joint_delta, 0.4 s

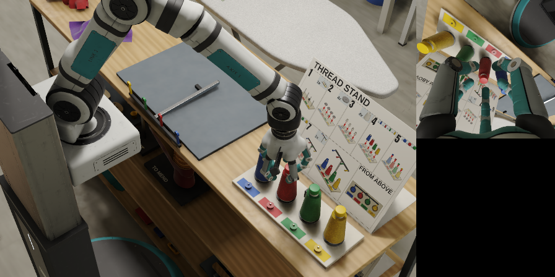R joints 49 22 109 6 45 -126, 411 -381 1044, 10 0 -100, 30 95 3, 50, tips 0 -33 146, 31 -10 146, 20 27 146, -19 27 146, -31 -10 146. Torso joints 751. Base. Camera -344 -1069 2259, 41 54 -74, 80 -60 0

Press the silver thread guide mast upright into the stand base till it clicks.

R407385628487486643501t500499500i501500500m500500500r500500500l500500500 B500500500
